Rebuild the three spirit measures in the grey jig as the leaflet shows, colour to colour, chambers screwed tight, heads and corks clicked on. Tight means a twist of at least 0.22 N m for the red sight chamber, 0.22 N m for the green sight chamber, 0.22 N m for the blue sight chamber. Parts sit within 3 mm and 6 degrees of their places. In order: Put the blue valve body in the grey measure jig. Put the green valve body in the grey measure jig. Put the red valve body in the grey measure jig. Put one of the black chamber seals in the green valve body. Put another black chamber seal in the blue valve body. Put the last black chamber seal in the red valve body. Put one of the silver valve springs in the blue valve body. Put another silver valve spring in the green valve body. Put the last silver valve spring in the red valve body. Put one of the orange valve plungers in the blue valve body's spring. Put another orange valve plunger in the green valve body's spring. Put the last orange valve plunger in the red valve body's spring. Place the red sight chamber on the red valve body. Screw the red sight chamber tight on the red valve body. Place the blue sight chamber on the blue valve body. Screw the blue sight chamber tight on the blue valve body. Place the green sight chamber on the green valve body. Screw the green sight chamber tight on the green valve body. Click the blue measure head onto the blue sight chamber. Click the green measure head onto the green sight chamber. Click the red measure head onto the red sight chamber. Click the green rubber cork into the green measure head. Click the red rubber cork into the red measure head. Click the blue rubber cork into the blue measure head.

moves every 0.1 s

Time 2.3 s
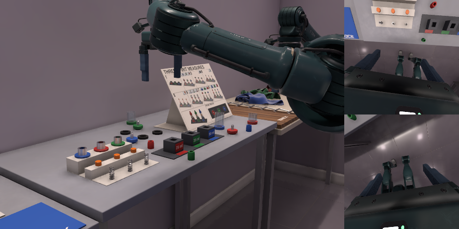C513 R585544516500600500573500568110e637522558 L489534494500600500573500569110e497500423

hold
B503499501
B509497503
B519493506
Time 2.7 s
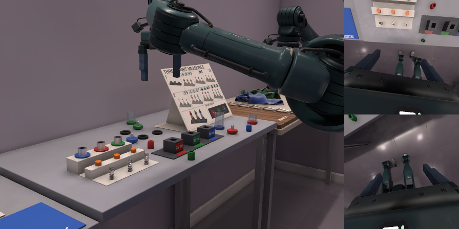C513 R584544518499600501572500569110e636522560 L488534495500600500572500569110e497500424

B530489508
B539486511
B547484513
B554481516
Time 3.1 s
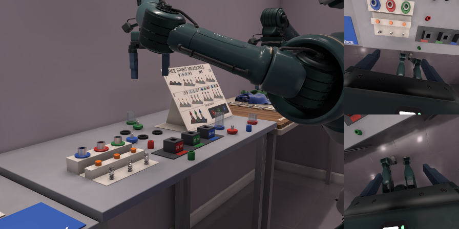C513 R574544533499600501570500571110e626522575 L478534507500600500570500571110e491500435

B559479517
B563478518
B566478519
B567477520
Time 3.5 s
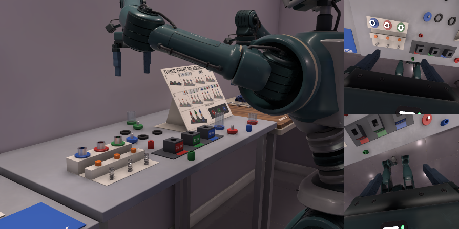C513 R557544556499600501566500575110e608522600 L463534526500600500566500575110e480500453

B566477520
B564478518
B561480517
B555481516
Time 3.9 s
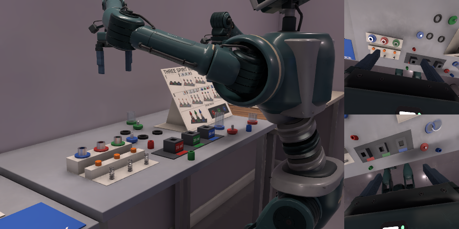C513 R538544579500600500562500578110e587522625 L446534543500600500562500578110e467500471

B549483515
B541485512
B533488509
B524492507
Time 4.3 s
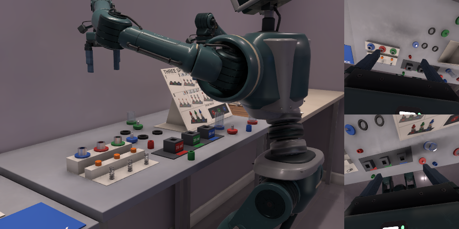C513 R527544592500600500559500580110e572522641 L436534553500600500559500580110e458500484

B513496504
hold
hold
hold
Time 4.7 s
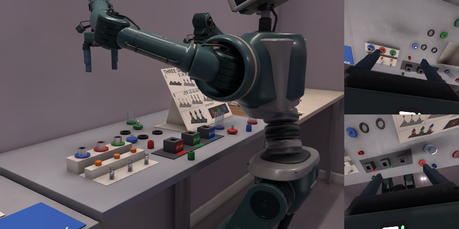C513 R525544593499600500559500581110e569522644 L435534554500600500559500581110e456500485

hold
hold
hold
hold
R502502509e511497504 L499507492500499500460
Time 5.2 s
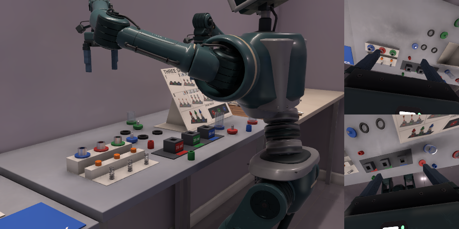C513 R525544593499600500559500581110e569522644 L435534554500600500559500581110e456500485

R504504520e524493508 L498515482500499500460
R507505530e535490510 L496524471500497500460
R509506537e543488510 L495529465500495500460
R510507545e548487508 L495535459500494500460
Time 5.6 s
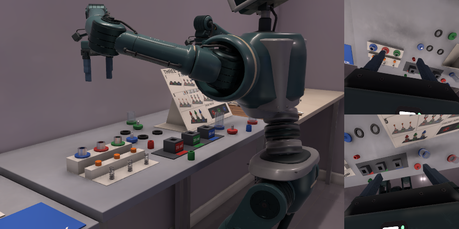C513 R528546604500600500559500581110e582519648 L433543543499600500556500583082e455505474

R511508549e549488505 L495537457500494500462
R511508549e543493502 L494537457500494500500
R511509550e535499500 L494537456500493499500
R510508547 L494538455500493499500
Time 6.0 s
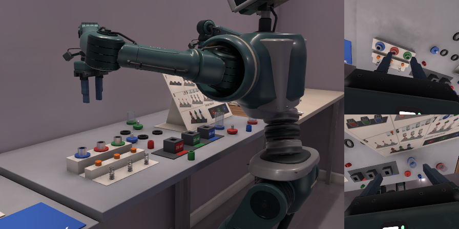C513 R533549625499600500559500581110e600516649 L431558525500600500548500588046e457513456

R509507542 L494537456500494500500
R508506536 L495536460500494500500
R507505530501501500500 L496534465500495500500
R505504522 L496530471500496500500
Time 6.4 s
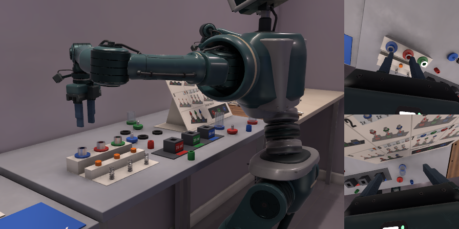C513 R536552641499600500559500580110e608519649 L429573508500600500540500592044e463520441

R503503516 L497526477500497500500
R502502510 L498521484
R501501506 L499516490
L499509496
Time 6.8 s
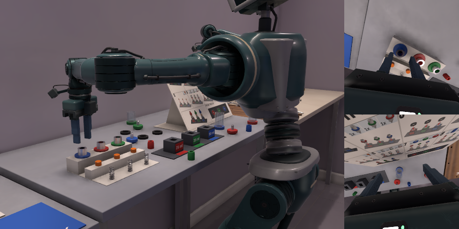C513 R537553646499600501560500580110e609519649 L428583501500600500538500593044e466523436

L499505498
hold
hold
hold
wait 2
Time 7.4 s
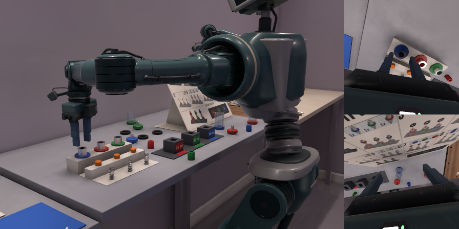C513 R537553646499600501560500580110e609519649 L428584500500600500538500593044e466523436

L500506500
L500513500
L500516500
L500515500
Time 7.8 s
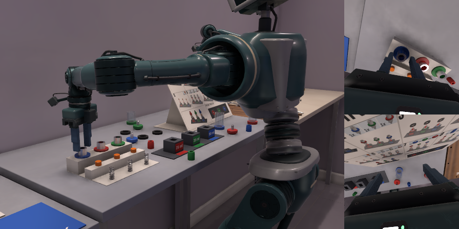C513 R537553646499600501560500580110e609519649 L428589500500600500538500593044e466524436

L500512500
L500509499
hold
L500501500
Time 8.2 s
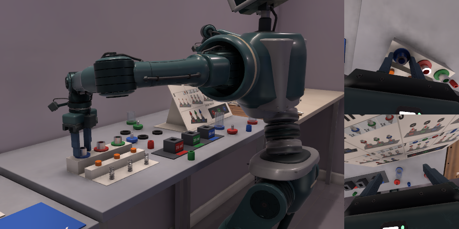C513 R537553646499600501560500580110e609519649 L428592500500600500538500593044e466525436

hold
L500500500499500500460
L500500500499500500460
L500500500500500500462
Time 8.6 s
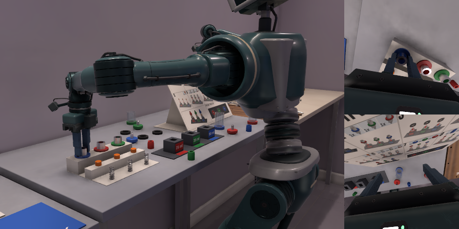C513 R537553646499600501560500580110e609519649 L428592500500600499538501593026e465525437

hold
hold
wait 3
L500492500
L500483500
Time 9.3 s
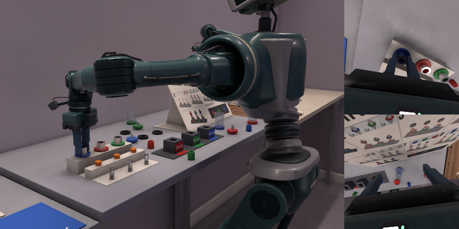C513 R537553646499600501560500580110e609519649 L428590500500600500538500593025e466525436

L500473500
L502468501
L510465509
L522468519e497488506
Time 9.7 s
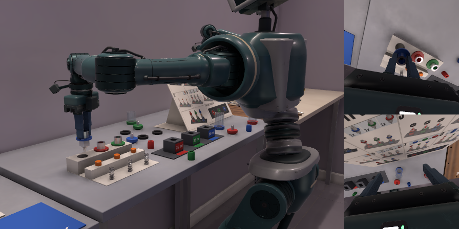C513 R537553646499600501560500580110e609519649 L431577503499600500538500593025e466523436

L533476528e493488512
L540486533
L542494536
L544498537
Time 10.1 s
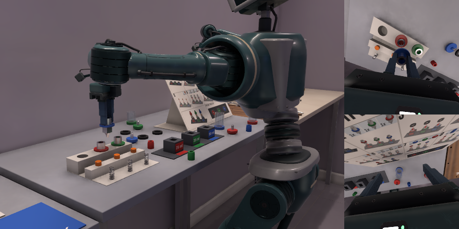C513 R537553646499600501560500580110e609519649 L447571517499600500538501593025e462519442

L543500537
L544500536
L544500537
L544500537e488490542
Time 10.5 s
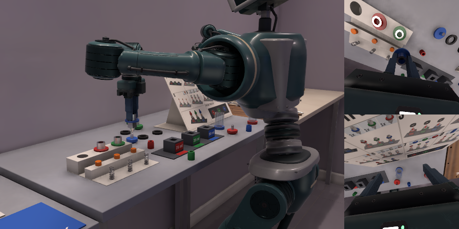C513 R537553646499600501560500580110e609519649 L465571532499600500538500593025e456517456

L543500537
L544499537
L544499536
L544500536
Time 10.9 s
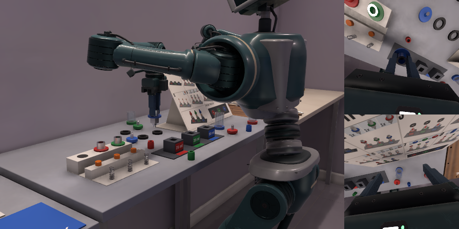C513 R537553646499600501560500580110e609519649 L483571547499600500538500593025e453514476

L544500537
L543500537
L542500536e512495555
L543500536e517493555
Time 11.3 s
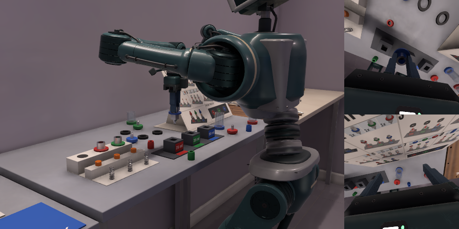C513 R537553646499600501560500580110e609519649 L502571563500600500538500593025e456512500

L544500537
L543501536
L542503535
L539505533
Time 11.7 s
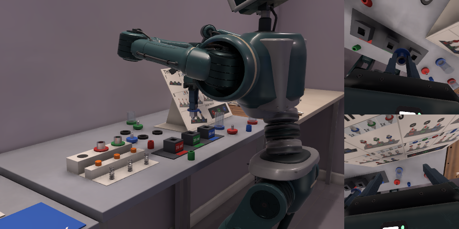C513 R537553646499600501560500580110e609519649 L517572576500600500538500593025e466511522

L534508529
L528510524
L520514517
L513515511
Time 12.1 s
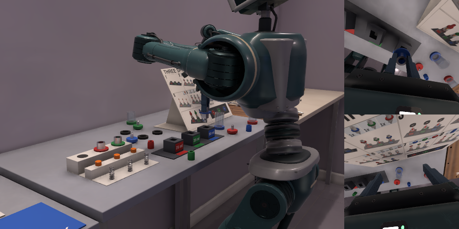C513 R537553646499600501560500580110e609519649 L530577587500600500538500593025e476514535

L505512505
L502507502
L500504501
hold
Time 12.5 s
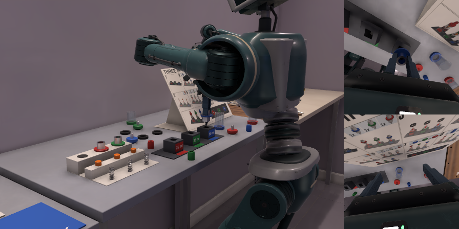C513 R537553646499600501560500580110e609519649 L531580588500600501538500593025e477516537

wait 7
L500501499
L499503498
L499504497
L500505498
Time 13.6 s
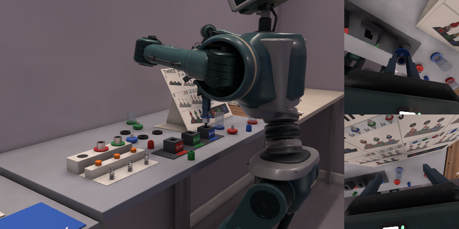C513 R537553646499600501560500580110e609519649 L531581587500600500538500593025e477516536

L500506500
L500506500
L500505500
L500506500
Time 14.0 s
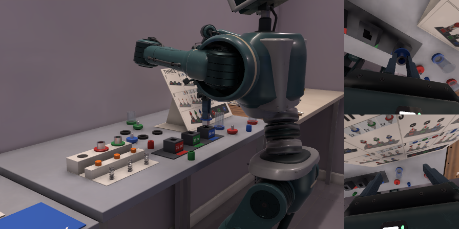C513 R537553646499600501560500580110e609519649 L531583587500600500538500593025e477517537

L500506500
L500506500
L500505500
L500505500
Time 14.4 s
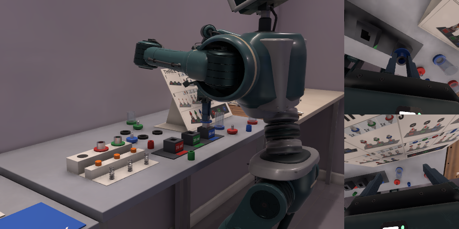C513 R537553646499600501560500580110e609519649 L531586587500600500538500593025e477519537

L500500500
hold
hold
hold
hold
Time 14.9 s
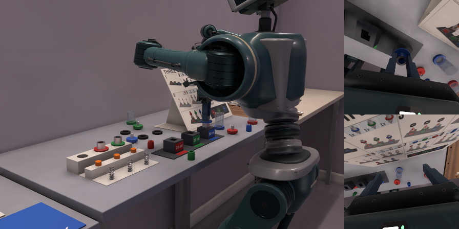C513 R537553646499600501560500580110e609519649 L531586587500600500538500593025e477519537

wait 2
L501499500
hold
L501500500
L500503500
L500505500
L500505500
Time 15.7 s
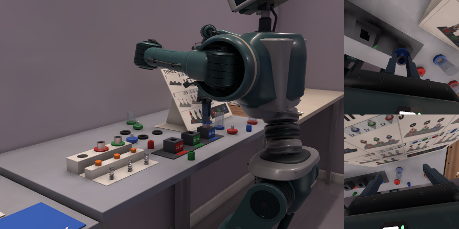C513 R537553646499600501560500580110e609519649 L531587587500600500538500593025e477519537

L500505500
L500506500
L500506500
L500506500
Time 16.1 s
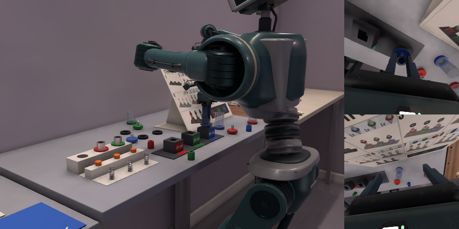C513 R537553646499600501560500580110e609519649 L531589587500600500538500593025e477520537

L500506500
L500506500
L500505500
hold
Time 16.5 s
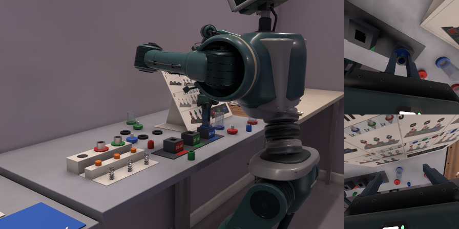C513 R537553646499600501560500580110e609519649 L531591587500600500538500593025e477522537

hold
L500501500500500500514
L500500500
hold
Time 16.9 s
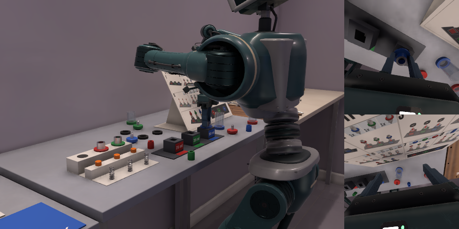C513 R537553646499600501560500580110e609519649 L531592587500600500538500593040e477522537

hold
hold
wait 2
L500495500
L500491500
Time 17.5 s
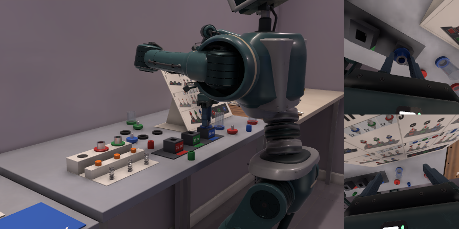C513 R537553646499600501560500580110e609519649 L531590587500600500538500593039e477521537

L500486500
L498483498500500500504
L485481490
L470480480500502499500
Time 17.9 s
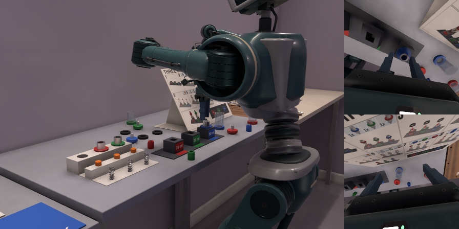C513 R538553646499600501560500580110e609519649 L527583584500600501538500592043e475518535

L459486471500504499500
L455493468500505500500
L453497467499505500500
L453498467499505500500
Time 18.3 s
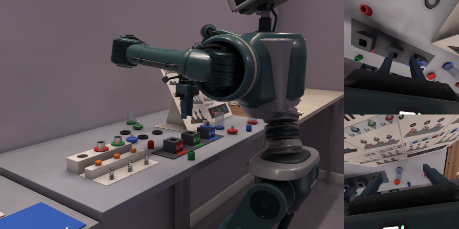C513 R537553646499600501560500580110e609519649 L508580571501600501544499590043e462516516

L453499467499504500500
L452499467500504501500
L453500467500505501500e486499445
L454500467499505500500e491498447
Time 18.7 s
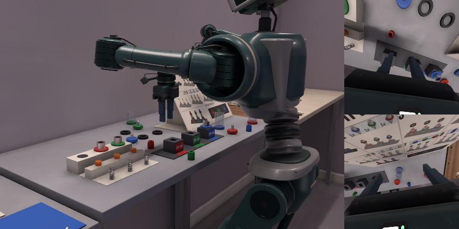C513 R537553646499600501560500580110e609519649 L489579557500600501551499586043e454516494

L453500467499505500500
L452499467500505500500
L453500467500505500500
L454500468499505501500
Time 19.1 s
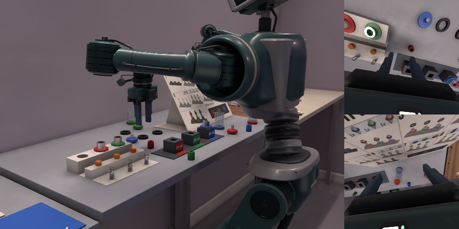C513 R537553646499600501560500580110e609519649 L469579543501600501557499582043e453517472

L457502470499504501500
L462503474500503500500
L469506479500502500500
L475507483e505500484
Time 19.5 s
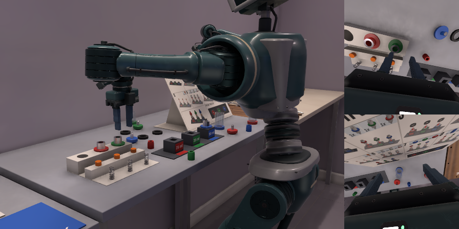C513 R537553646499600501560500580110e609519649 L455581533501600501560499580043e455520459

L484509489e503499490
L490507494e501503496
L496505497e500504499
L499503499e500501500
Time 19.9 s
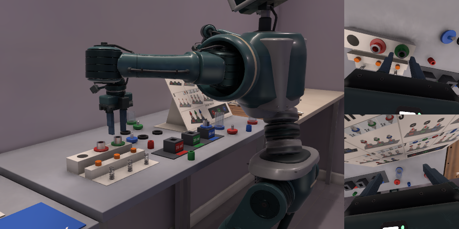C513 R537553646499600501560500580110e609519649 L450584530500600500560500580043e456520456

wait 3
L500500500
hold
hold
L500507500
L500513500
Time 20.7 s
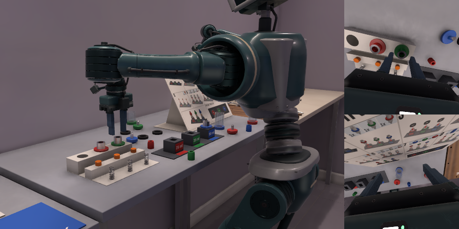C513 R537553646499600501560500580110e609519649 L450585530500600500560500580043e456520456

L500516500
L500515500
L500512500
L500509500
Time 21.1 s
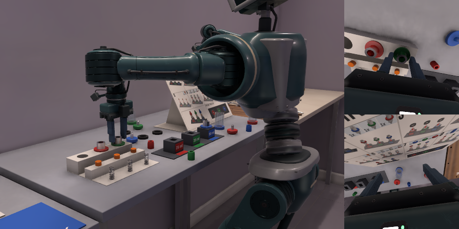C513 R537553646499600501560500580110e609519649 L450591530500600500560500580043e456523457

hold
hold
hold
L500500500500500500460
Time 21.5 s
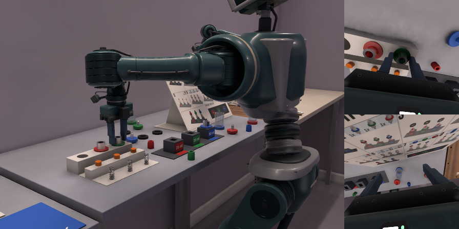C513 R537553646499600501560500580110e609519649 L451592530500600500560500580043e456523457

L500500500500500500460
L500500500500500500462
hold
hold
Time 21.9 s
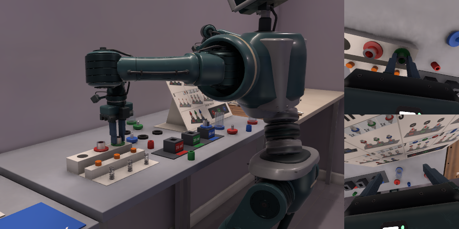C513 R537553646499600501560500580110e609519649 L451592530500600500560500580026e456523457

hold
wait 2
L500492500
L500483500
L500473500
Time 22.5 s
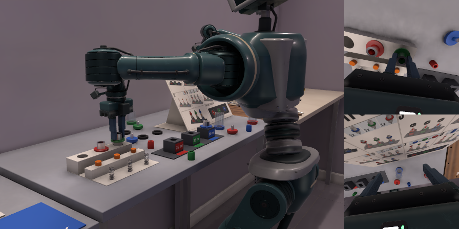C513 R537553646499600501560500580110e609519649 L451588530500600500560500580026e456522456

L502469501
L515470509
L530478517
L542486523e494490524
